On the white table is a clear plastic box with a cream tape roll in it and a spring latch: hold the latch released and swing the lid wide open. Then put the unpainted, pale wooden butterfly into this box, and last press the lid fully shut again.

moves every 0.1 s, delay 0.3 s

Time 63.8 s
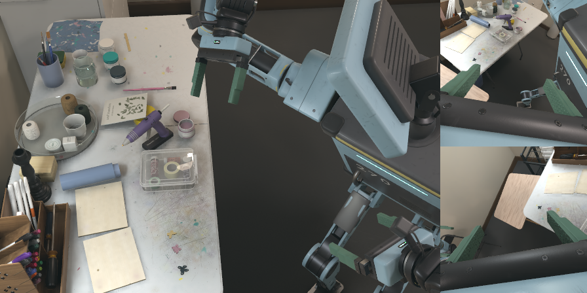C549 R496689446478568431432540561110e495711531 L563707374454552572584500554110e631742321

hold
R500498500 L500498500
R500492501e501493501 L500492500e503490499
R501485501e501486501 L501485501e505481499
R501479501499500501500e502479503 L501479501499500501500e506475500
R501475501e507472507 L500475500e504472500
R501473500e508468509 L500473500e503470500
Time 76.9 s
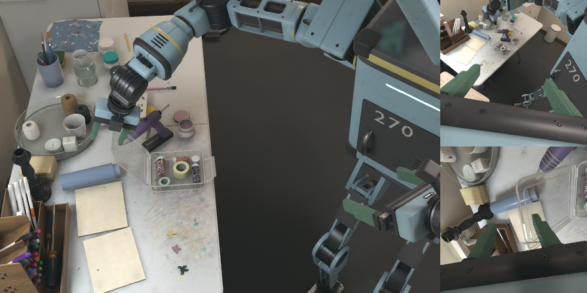C549 R422758478460592497591540507062e497688532 L563672374454552572584500554110e642699328

R537531455497522491500
R537532454497522491500
R538531455497521492500e492525467
R538531456496521492500
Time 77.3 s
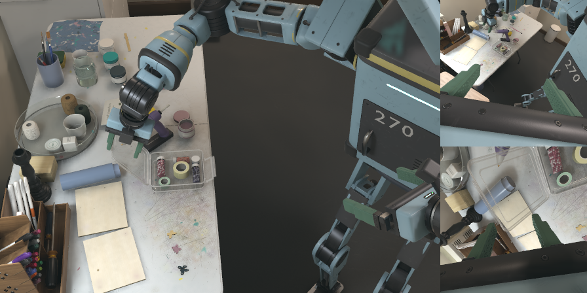C549 R436760465469595502594530483057e496691528 L563672374454552572584500554110e642699328

R535536458496522491500
R532544462497522490500
R527545468497520492500
R522542474497518493500
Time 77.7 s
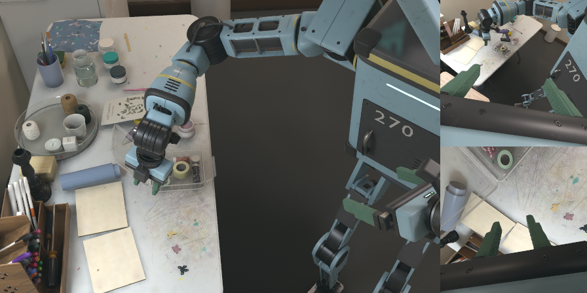C549 R452774445484599504586516452044e492703514 L563672375454552572584500554110e642699328

R517535480497515494500
R513526485497511496500
R507515492499506498500
hold
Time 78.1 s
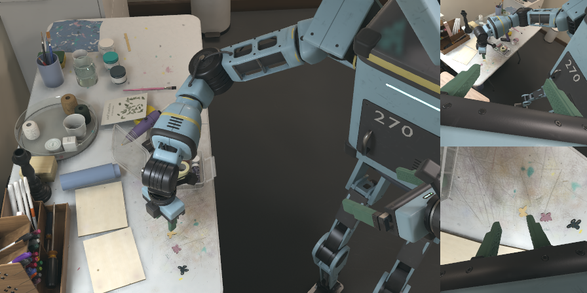C549 R463793432498600503569503428044e494716500 L563672374454552572584500554110e642699328

R500500500
hold
hold
R500502502499497500500
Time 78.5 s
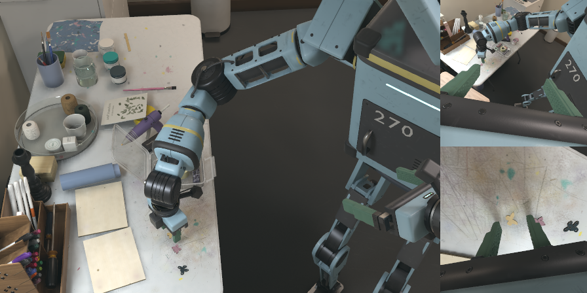C549 R466798429501600502563500423044e496720495 L563672374454552572584500554110e642699328

R500504503499495500500
R499504504500495500500
R499505502500496500500
R500506501
R501506500
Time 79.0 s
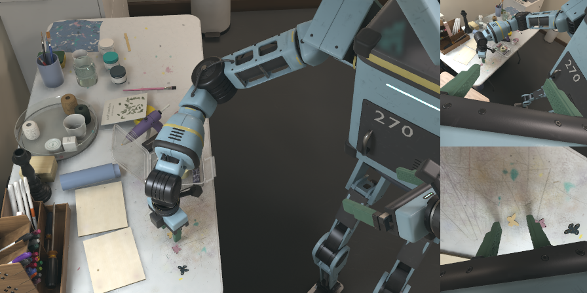C549 R466799430501600501567500426044e496721496 L563672374454552572584500554110e642699328

R500505500
R500500500
hold
hold
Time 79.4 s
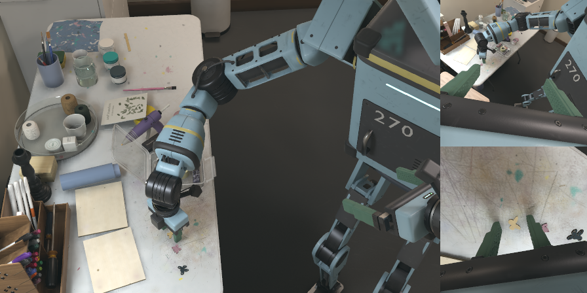C549 R466802431501600501569500427044e496721496 L563672374454552572584500554110e642699328

hold
hold
hold
R499500499500500500467
hold
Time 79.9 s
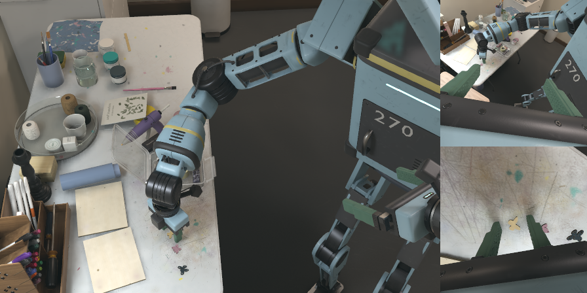C549 R466802431501600501569500427044e496721496 L563672374454552572584500554110e642699328

hold
hold
hold
R500490500500499500500
R500474500500496500500
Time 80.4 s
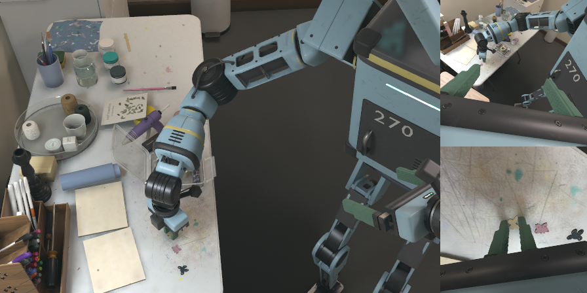C549 R466802430501600501569500427018e496721496 L563672374454552572584500554110e642699328

R501467510500489500490
R503473525501481499500
R504483536500477499500
R505491542500475499500
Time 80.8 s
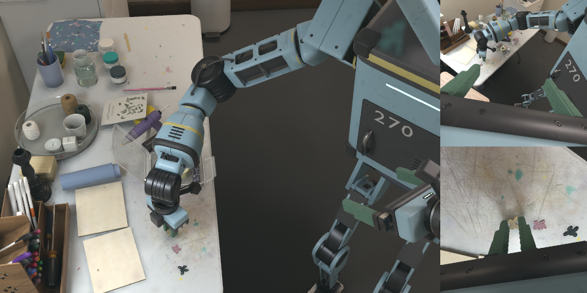C549 R466794431500600500572500431018e495717500 L563672374454552572584500554110e642699328

R505496544500474499500
R505499546500474499500
R505500544500475499500
R505500541499477499500
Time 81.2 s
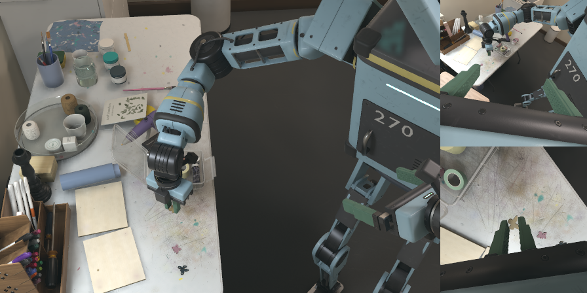C549 R467788444500600501590500456017e494710512 L563672374454552572584500554110e642699328

R504500535499481499500
R504500528500485499500
R502500518501490499500
R501499507500496500500
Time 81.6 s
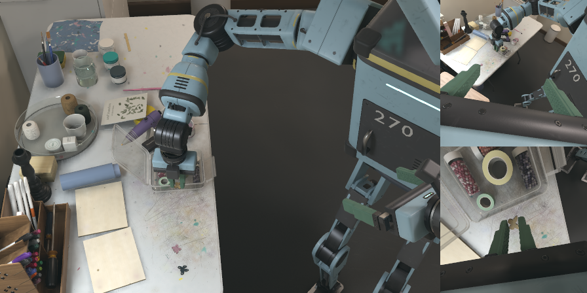C549 R469787463500600500600500493017e497700527 L563672374454552572584500554110e642699328

hold
hold
R499502500
R499513500
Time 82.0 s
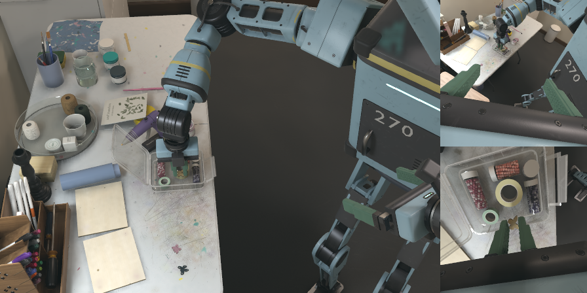C549 R471787471500600500600500508017e499694532 L563672374454552572584500554110e642699328

R499524500500501500500
R500526499
R500521500
R500515500
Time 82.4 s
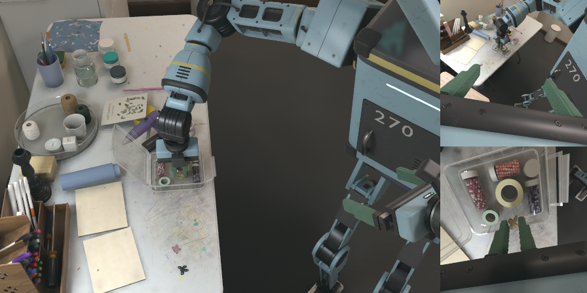C549 R470791471500600500600500508017e498697531 L563672374454552572584500554110e642699328

R500510500
R500504500
R500501500
hold
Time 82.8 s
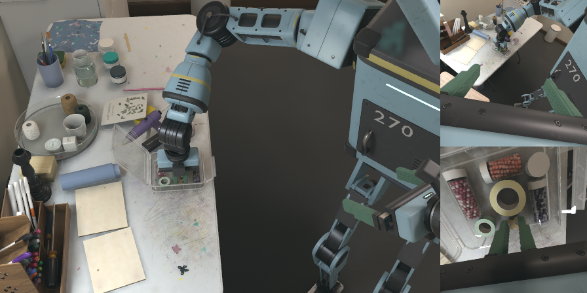C549 R470799471500600500600500507017e499702528 L563672374454552572584500554110e642699328

hold
R500500500500500500510
hold
hold
hold
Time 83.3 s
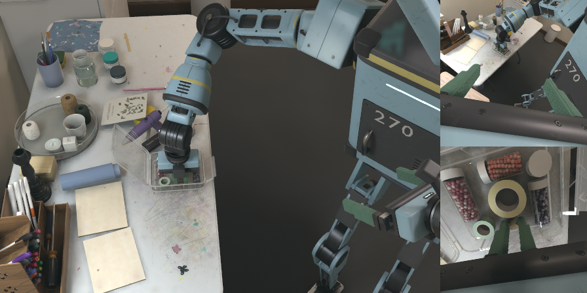C549 R470800471500600500600500507018e499702528 L563672374454552572584500554110e642699328

R500489500
R499470500
R491456501500500502500
R479451503500500505500
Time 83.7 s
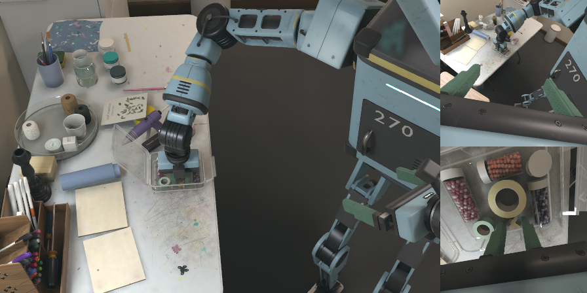C549 R470798471500600500600500507027e499701529 L563672374454552572584500554110e642699328

R467451505500500508500
R458452506499500510500
R453455507499500511500
R452457507499500511500
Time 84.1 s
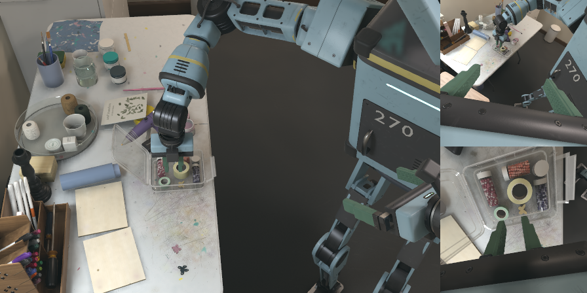C549 R462778473493600500599507507027e499690534 L563672374454552572584500554110e642699328

R453464507499500510500
R451474507500500508500
R455487506500500505500
R463494505500500503500
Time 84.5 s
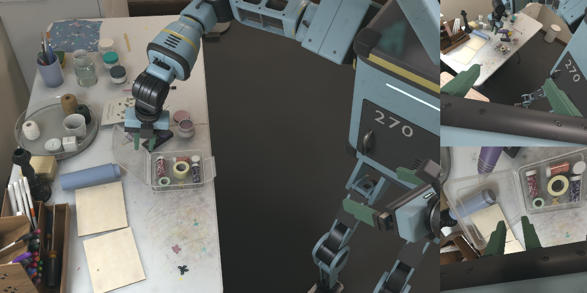C549 R444761475478598499597522507027e500685535 L563672374454552572584500554110e642699328

R475497504500500502500
hold
R498500500
hold
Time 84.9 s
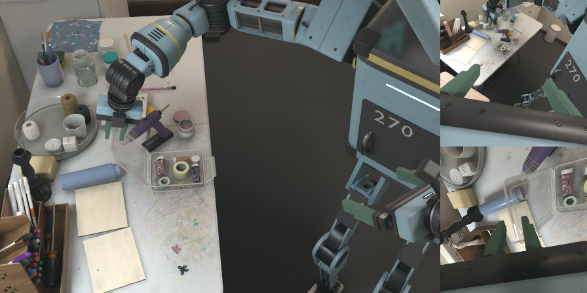C549 R426755478472596498596528507027e497689531 L563672374454552572584500554110e642699328

hold
R495515497500500500540e497505493
R491530496500499500540
R495536497500499500534
R503534500
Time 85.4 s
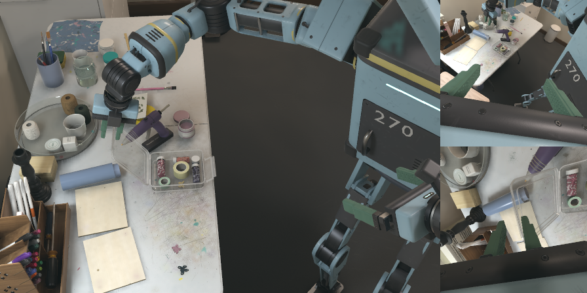C549 R424756478471596498596529507028e496691529 L563672374454552572584500554110e642699328

R507525501500500499500
R510514501
R515498501500500499500
R522486502500500498500
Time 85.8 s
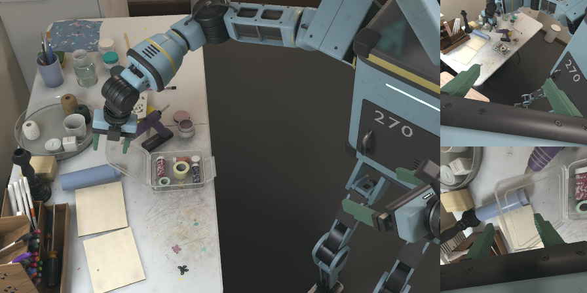C549 R423769477472596498596528508068e495695526 L563672374454552572584500554110e642699328

R529478503
R536478504
R542483505500500501500
R545489505500500503500
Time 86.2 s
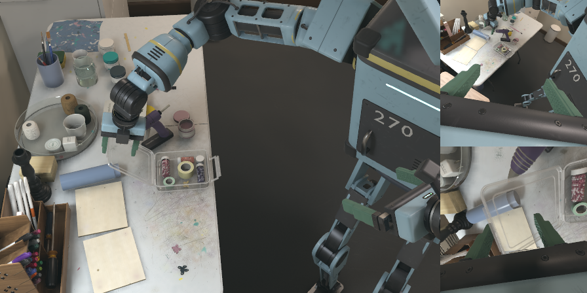C549 R429770478474596498596526508068e497693529 L563672374454552572584500554110e642699328

R547496505500500505500
R547503505499500507500
R546510504499500508500
R543515504499500508500
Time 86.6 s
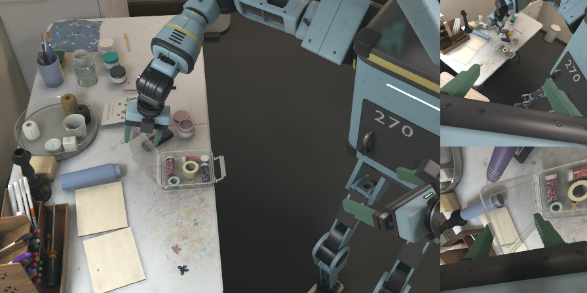C549 R449761480470595498595530508068e504675541 L563672374454552572584500554110e642699328

R533521504499500510500
R523524502499500512500
R519528501499500512500
R517529501498500512500
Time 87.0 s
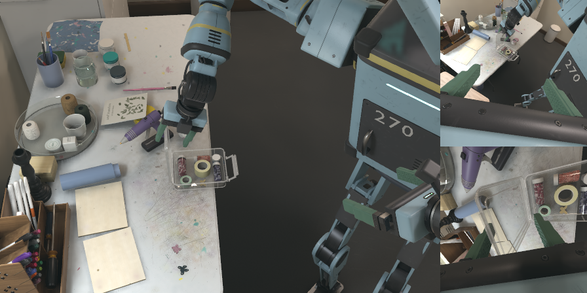C549 R467765482460592498591540508068e506670543 L563672374454552572584500554110e642699328

R514528500499499510500
R511525500499499508500
R507521501499500505500
R505517501500500503500
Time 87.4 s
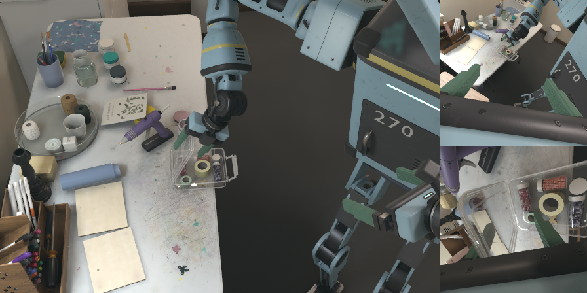C549 R477777483445583496583555507068e504679541 L563672374454552572584500554110e642699328

R502510500
R501505500
hold
R500502500
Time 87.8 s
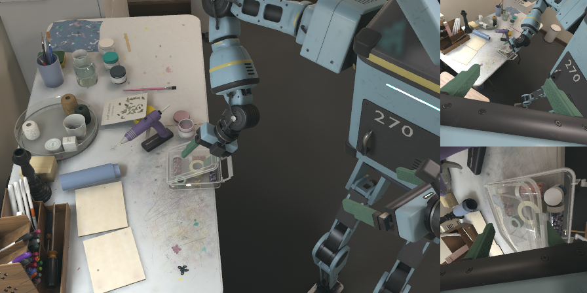C549 R480787483438578495578563507068e502690538 L563672374454552572584500554110e642699328

hold
R500502500
hold
R499502500
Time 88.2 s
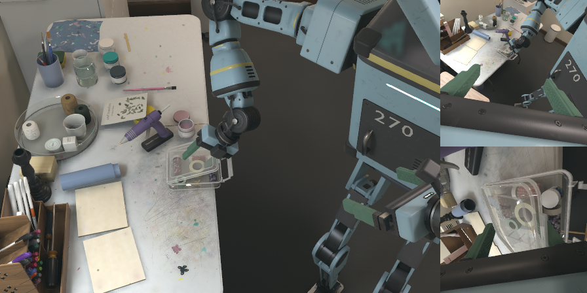C549 R480788483437578495578563507068e502691538 L563672374454552572584500554110e642699328

R499503500
R500503500
R503502500500500499500
R507500500500500498500
R511494501500500496500
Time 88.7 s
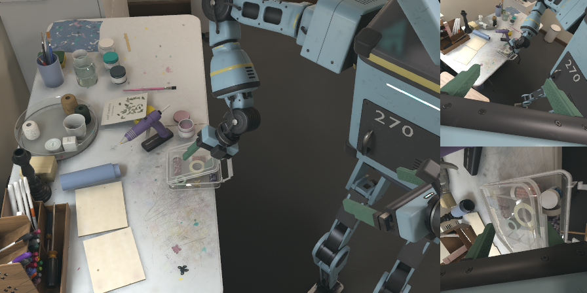C549 R481789483438578496578563507068e502691538 L563672374454552572584500554110e642699328

R514489501500500494500
R519494501500500494500
R522505501500500495500
R514515502
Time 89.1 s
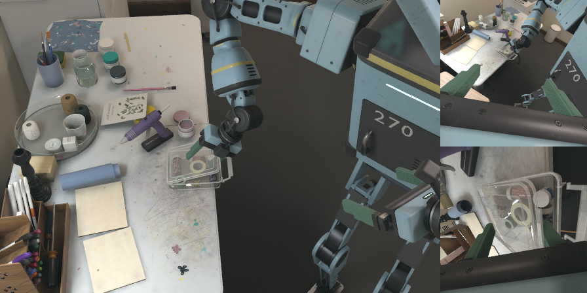C549 R485786483442581496581558507068e503688539 L563672374454552572584500554110e642699328

R504521501501500498500
R493519500501500496500
R485515500501500491500
R481510501502500485500
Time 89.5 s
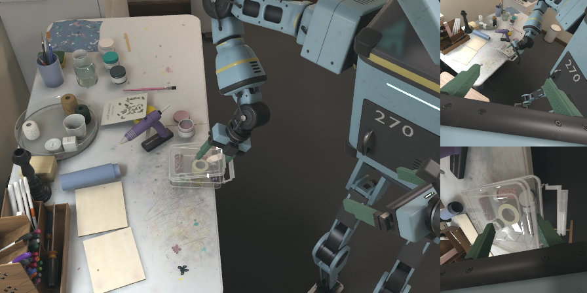C549 R491789483446584496584554507067e503690539 L564672374454552572584500554110e642699328

R483506501503500480500
R490506502503500479500
R497512502503500478500
R500516502502501481500
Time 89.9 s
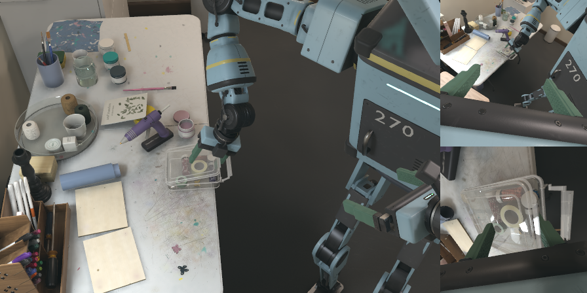C549 R485790483459591497591541508069e502687539 L563672374454552572584500554110e642699328

hold
hold
hold
R501520504503498488483
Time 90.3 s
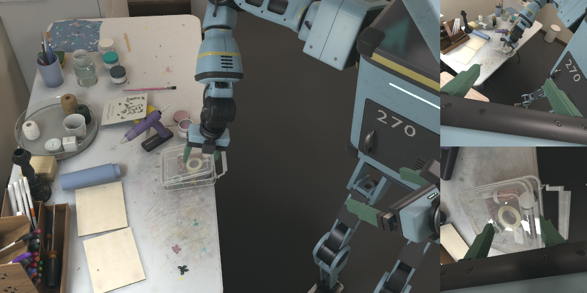C549 R483787482472596497596528507071e503682540 L564672374454552572584500554110e642699328

R499520504
R498520503503499489500
R498520503
hold
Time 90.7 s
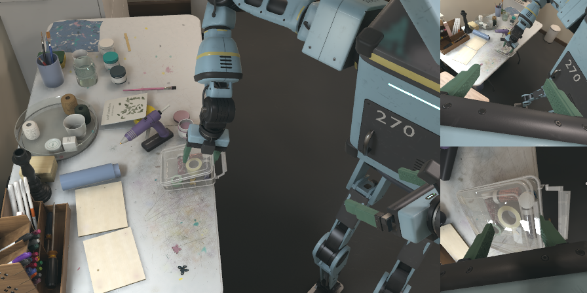C549 R483788482473596497596527507071e503682540 L564672374454552572584500554110e642699328

hold
hold
hold
hold
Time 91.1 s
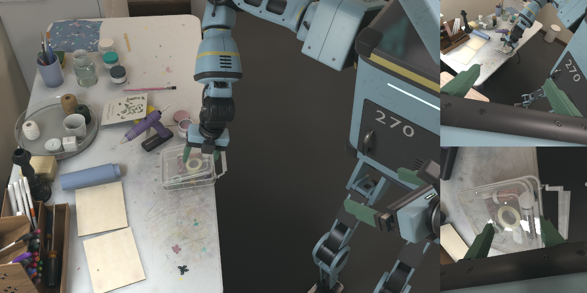C549 R483788482473596497596527508071e503682540 L564672374454552572584500554110e642699328

hold
hold
hold
hold
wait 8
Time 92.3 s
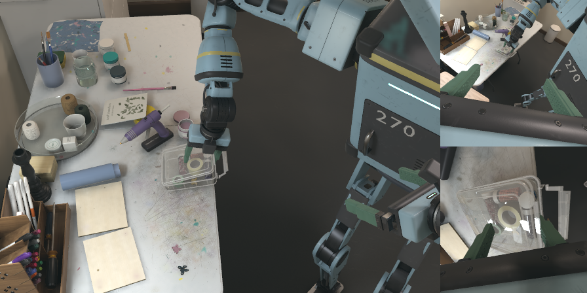C549 R484787482473596497596527508070e503682540 L564672374454552572584500554110e642699328

hold
hold
hold
hold
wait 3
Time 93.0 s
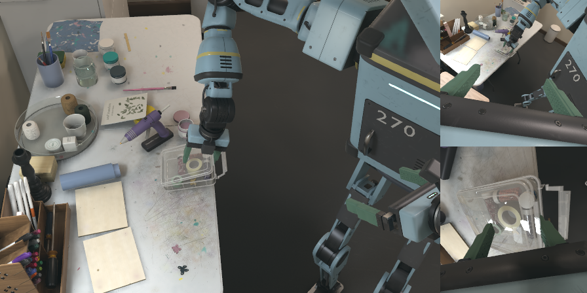C549 R483787482473596497596527507070e503682540 L564672374454552572584500554110e642699328

hold
hold
hold
hold
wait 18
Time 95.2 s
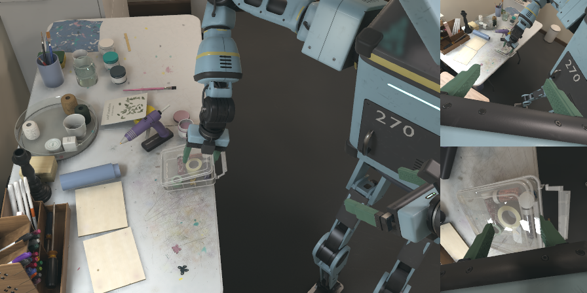C549 R483788482473596497596527508071e503682540 L564672374454552572584500554110e642699328

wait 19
R498515503503500492509
R499511502502500494500
R499506502502500495500
R504501501501501496500
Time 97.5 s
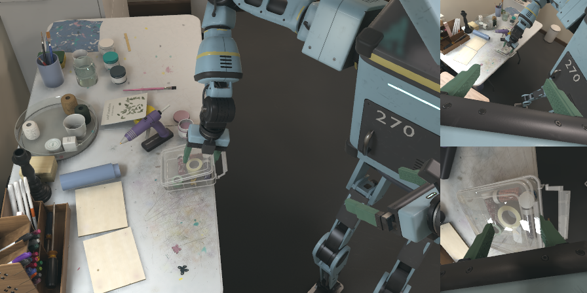C549 R483787482473596496596527508071e503682540 L564672374454552572584500554110e642699328

R505500501
R505498501501500498500
R506497501501500502510
R506496502500500506500
